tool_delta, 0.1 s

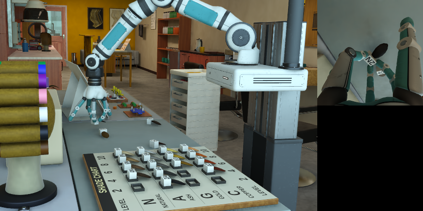R -274 376 1695, 0 100 0, 65 0 -76, 28, tips 0 -22 146, 100 -32 140, 13 19 146, -12 18 146, -101 -32 139. Base. Camera 433, 0 18 98, 100 -2 0

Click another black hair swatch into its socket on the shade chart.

R487532479500500503485t500518490i499501501m490485491r509486492l507502504 B500500500
